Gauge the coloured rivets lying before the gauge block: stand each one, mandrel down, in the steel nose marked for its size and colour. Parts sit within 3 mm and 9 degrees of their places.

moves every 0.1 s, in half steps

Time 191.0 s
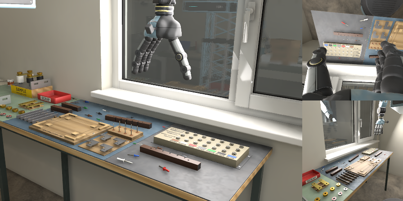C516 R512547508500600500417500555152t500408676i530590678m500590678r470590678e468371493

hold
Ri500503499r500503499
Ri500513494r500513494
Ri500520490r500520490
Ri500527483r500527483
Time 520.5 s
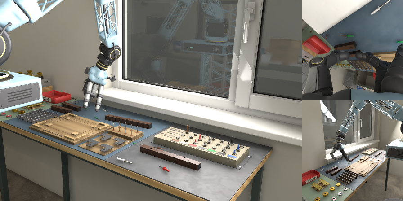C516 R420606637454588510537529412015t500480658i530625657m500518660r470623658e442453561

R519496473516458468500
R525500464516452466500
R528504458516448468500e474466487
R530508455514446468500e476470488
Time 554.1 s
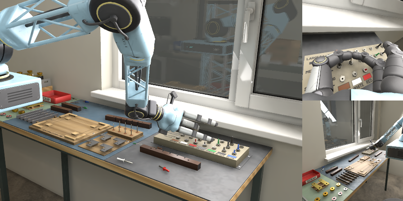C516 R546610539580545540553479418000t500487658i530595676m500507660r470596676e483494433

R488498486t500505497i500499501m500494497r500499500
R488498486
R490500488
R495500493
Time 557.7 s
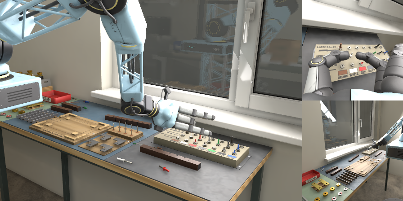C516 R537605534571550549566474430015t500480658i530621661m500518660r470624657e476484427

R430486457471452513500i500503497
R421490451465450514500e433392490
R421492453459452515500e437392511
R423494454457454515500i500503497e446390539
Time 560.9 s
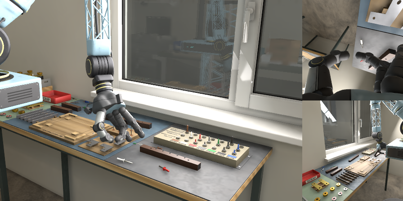C516 R473608498525585453555528579015t500480658i530625657m500518660r470625657e441435539

hold
hold
hold
R508504514
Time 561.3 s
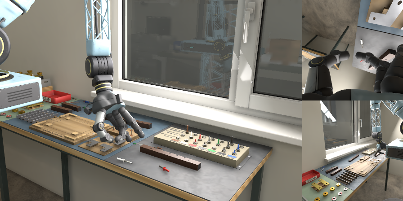C516 R473608498525585453555528579015t500480658i530625657m500518660r470625657e441435539

R518512524
R522522524
R520526514
R515524507
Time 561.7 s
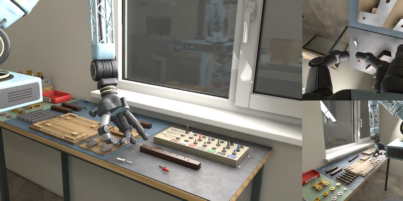C516 R477612502525585453555528579015t500480658i530625657m500518660r470625657e444439542

R511520504
R508516503
R504512501
R502508500
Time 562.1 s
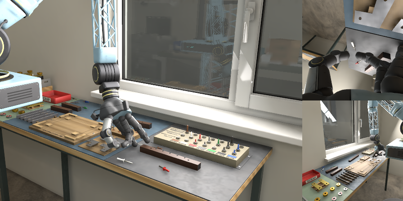C516 R478615502525585453555527579015t500480658i530625656m500518660r470625657e446442544

hold
hold
hold
R503498507
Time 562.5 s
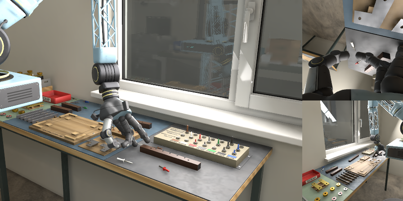C516 R478615502525585454555527579015t500480658i530625656m500518660r470625657e446442544

R504496513i500499501
R503496517
R499500518
R499500516
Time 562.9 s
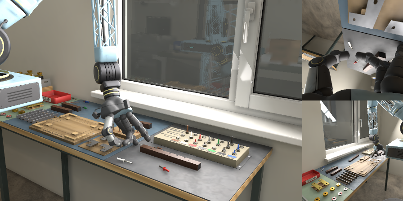C516 R479615505525585453555527579015t500480658i530624657m500518660r470625657e445442545

R500500514
R502500511
R501500508i500501499
R501500506
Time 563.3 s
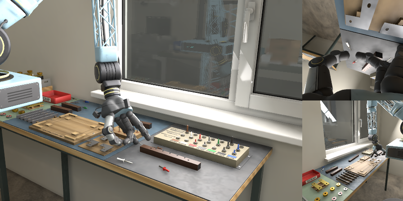C516 R479615508525585453555527579015t500480658i530624657m500518660r470625657e445442545

R499498504
R494490497
R487478492
R491468494
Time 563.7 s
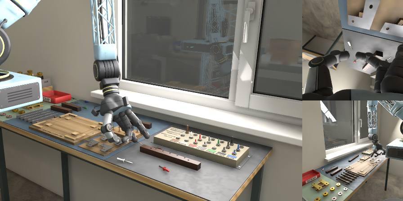C516 R477612507525585453555528579015t500480658i530625656m500518660r470625657e443440544

R500464502
R507464507
R507464507
R503476505
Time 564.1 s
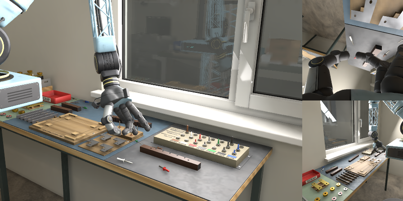C516 R478604508525585453555527579015t500480658i530625656m500518660r470625657e439433539

hold
hold
hold
hold
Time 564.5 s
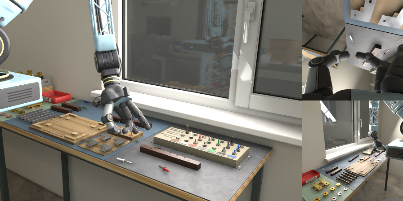C516 R478604509525585453555528579015t500480658i530625656m500518660r470625657e438432538

R499496504507506507500
R501492508514510515500
R505492515521514520500e521476418
R510498524526514523500e525482417
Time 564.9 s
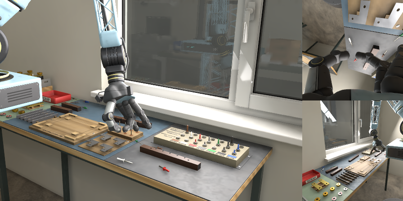C516 R478603511513591460558526578015t500480658i530625656m500518660r470625657e441429529

R514502535531512522500e529490418
R518508536533510518500e532496420
R518512538534508516500e536504421
R519514540536506517500e543510418
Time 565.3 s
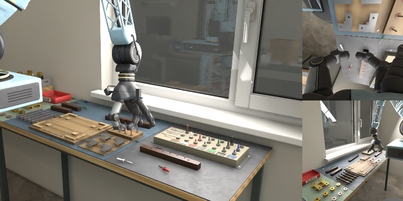C516 R481605519500598480560516579015t500480658i530625656m500518660r470625657e447428514

R524520549538504513500e549518417
R528526558541502511500e558528413
R531532564539500509500e561540418
R532536569530498505500e562548446
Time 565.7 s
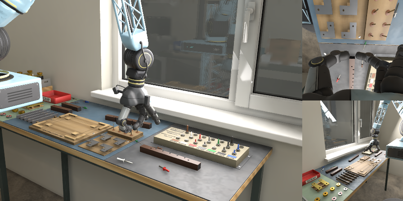C516 R487610531492600505559501581015t500480658i530625656m500518660r470625657e457433500

R531542566518496501500
R521542553510496502500
R512534533506496501500
R506518511
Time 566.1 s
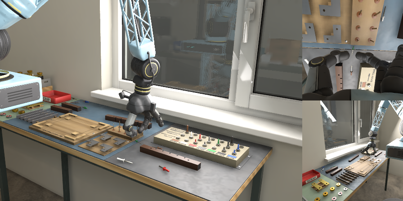C516 R490618541491599510557497582015t500480658i530625656m500518660r470625657e466442499

R501506504
hold
R500498500500500500500
hold
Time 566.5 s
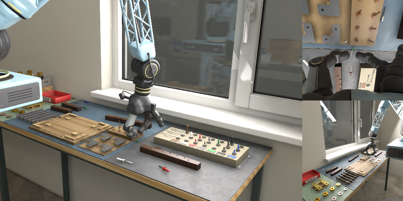C516 R491618541491599510557497582015t500480658i530625656m500518660r470625657e467443499

R500500500
R494506501500502500500
R487516504500504500500
R487524506500504500500
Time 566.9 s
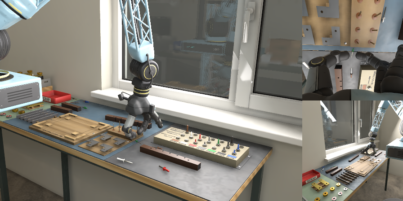C516 R489620541491599511558497581015t500480658i530625656m500518660r470625657e467444500

R493530503
R500528500
R500522500
R500516502
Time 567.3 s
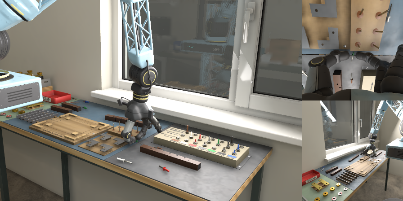C516 R489625542491599511559497581015t500480658i530625656m500518660r470625657e470447502

R500512500
R500508500
hold
R500502500t500500501
hold
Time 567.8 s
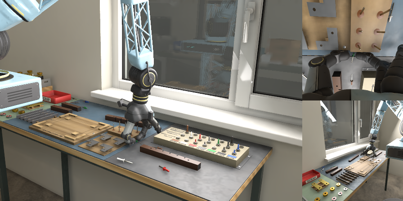C516 R489626542491599511559497581015t500480657i530625656m500518660r470625657e471449503

Rt500501500i500498502m500498499r500499501
Rt500502499i500493506m500495498r500495505
R502500498t500504499i500493506m500493497r500493506
R505500497i500492506m500494498r500493506
Rt500504499i500492506m500496498r500492506
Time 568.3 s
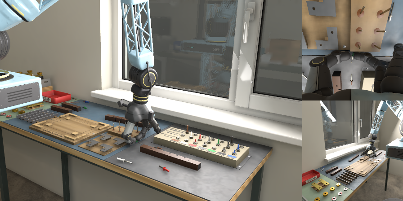C516 R489626541491599511558496581006t500483656i530618663m500512657r470620661e471449503

Rt500503499i500492506m500497499r500492506
Rt500503500i500492505m500497500r500492506
Rt500503500i500492505m500497500r500492506
Ri500492505m500497500
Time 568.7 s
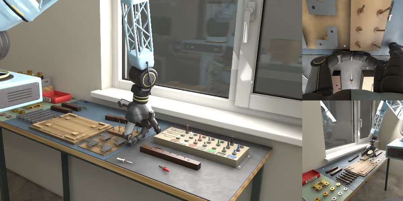C516 R489626541492599511558495581001t500485656i530608669m500510657r470617663e471449502

Rt500504499i500492505m500496499r500492506
Ri500492505m500495498
Rr500492506
Rt500504498i500494503m500494497
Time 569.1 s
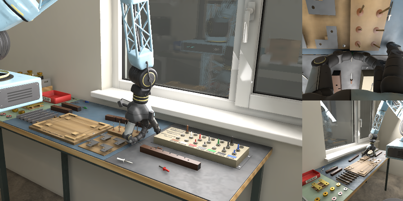C516 R490626541492599512558495581000t500486657i530604672m500510658r470615665e471448502

R498502500i500496502r500492506
R498496500i500496502
R498488498i500495502r500493505
R498480498
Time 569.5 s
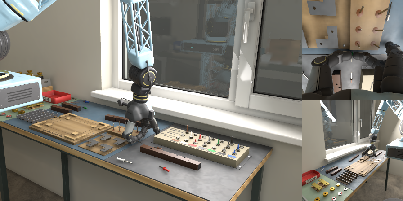C516 R489624541492599512559495581000t500487657i530600674m500510659r470611668e470447501

R498476500i500496502m500493497
Ri500496502
R500492502
Rt500504499
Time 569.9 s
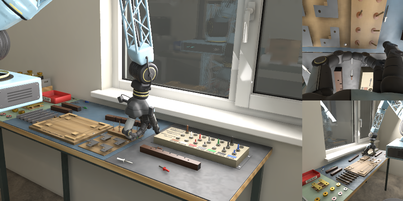C516 R489621541491599511559496581000t500488656i530595676m500507658r470608670e469445501

Rm500496498
Rt500501501m500499500
R502496498500508498500i500505497r500503498
R507490495503518494500t500501500i500508496r500505497
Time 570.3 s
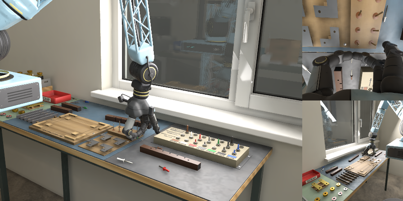C516 R489621541492599511560496580000t500488657i530595676m500508659r470608670e468445501

R520484491506532489500i500509495m500498499r500505496
R533480486509542485500
R550478482511550484500t500502500i500504498
R563478475513558484500t500502499i500501500m500497498r500503498
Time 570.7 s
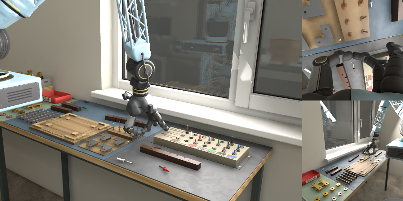C516 R496617539504598517578486561000t500489657i530604671m500508659r470609670e465440499

R570480474517560483500t500503499i500497502m500496498r500503498
R572480474520560481500i500494503m500495497r500501499
R576480473522560482500t500503498i500494503m500494497
R580482474523558484500i500494503r500499501
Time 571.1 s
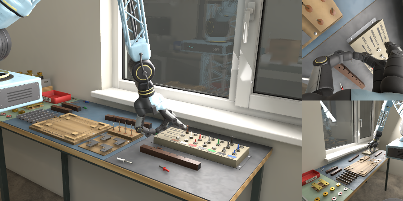C516 R511613534524594524593470521000t500489657i530600674m500508659r470607671e464439491

R582482472525556484500
R583482470529556483500t500504498i500496502m500493496
R585484470532554481500
R586486473534554482500
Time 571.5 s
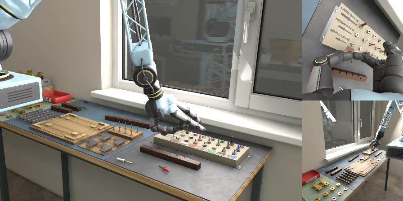C516 R528609528544585527589461478000t500489657i530595676m500508659r470608670e468443475

R588488473536552482500
R586488473536550482500
R586490471540548483500
R586490475542546481500
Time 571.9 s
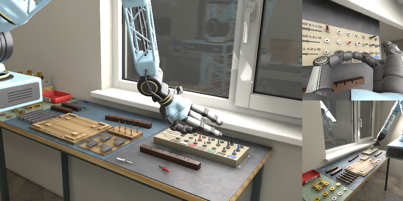C516 R546606522563573527570462439000t500489657i530595676m500508659r470608670e473454458

R584494474544544481500
R581496476546542480500
R571500478546538482500
R558506482542532483500
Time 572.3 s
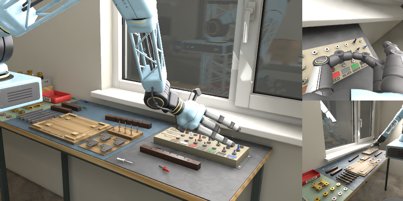C516 R563605517579556526544479412000t500489657i530595676m500508659r470608670e477472439

R538508491535524488500
R521510498526516490500
R508506499516508493500m500494497r500499500
R502504500507504497500t500503498m500495497
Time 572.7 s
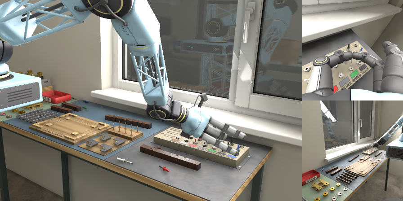C516 R569606515585547524531494405000t500489657i530595676m500508659r470608670e479487429

Rt500502499i500501499m500497498r500499501
Ri500506497m500498499r500498501
Ri500508496r500500499
Ri500508496r500503498
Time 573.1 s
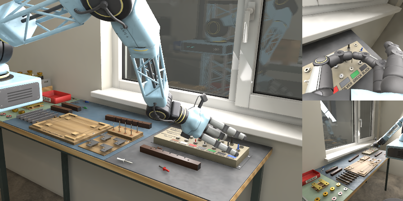C516 R569607515585546524530495405000t500489657i530600674m500508659r470605671e479487429

Ri500506497r500501499
R498500502
Ri500503498r500499500
hold
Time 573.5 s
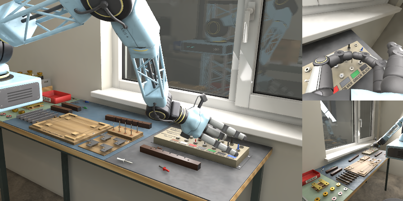C516 R568607515585546524530495405000t500489657i530605671m500508659r470606670e479487429

hold
R487504496
R475510491
R479512492
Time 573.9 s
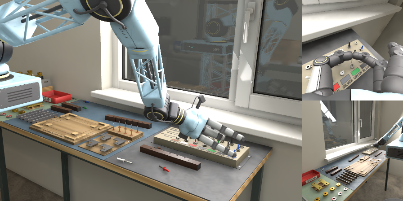C516 R566608515585546524530494405000t500489657i530607670m500508659r470607670e479488428

R494510497
R504510501
R504508501500500502500
R502508500
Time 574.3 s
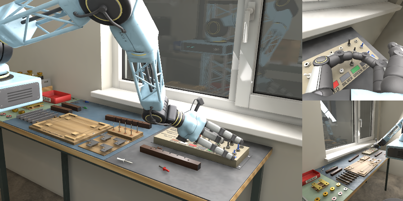C516 R566610514585547524530495405000t500489657i530607670m500508659r470607670e479489428

R502506500
R498506500
R496504497
R491502496
